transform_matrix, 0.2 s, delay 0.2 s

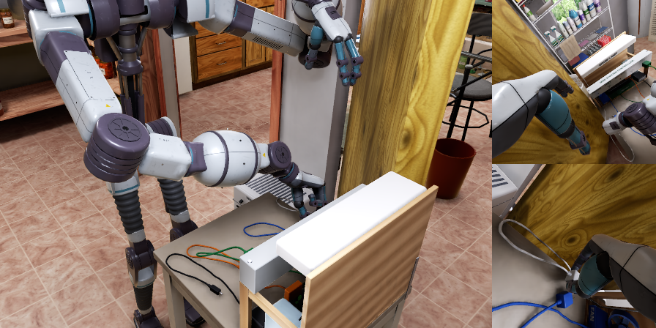R 553 287 47, 42 -2 -91, 6 100 0, 11, tips 22 35 153, 24 77 155, 9 56 79. L 499 335 481, 0 0 -100, -100 0 0, 119, tips 21 13 152, 30 -130 154, 6 -130 154. Camera 1244 -489 873, -68 51 -53, 60 80 0
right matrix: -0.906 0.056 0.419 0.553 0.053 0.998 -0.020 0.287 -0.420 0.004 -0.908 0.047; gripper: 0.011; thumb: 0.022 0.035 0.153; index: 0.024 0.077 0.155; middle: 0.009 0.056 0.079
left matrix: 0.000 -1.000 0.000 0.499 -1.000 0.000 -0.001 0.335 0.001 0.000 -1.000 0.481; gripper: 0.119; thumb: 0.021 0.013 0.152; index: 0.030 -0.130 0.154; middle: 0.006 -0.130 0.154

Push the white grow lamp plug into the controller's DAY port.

right matrix: -0.909 0.002 0.417 0.568 0.004 1.000 0.005 0.242 -0.417 0.007 -0.909 0.125; gripper: 0.000; thumb: 0.023 0.053 0.149; index: 0.026 0.061 0.150; middle: 0.009 0.055 0.080
left matrix: 0.001 -1.000 0.000 0.499 -1.000 -0.001 0.000 0.335 0.000 0.000 -1.000 0.481
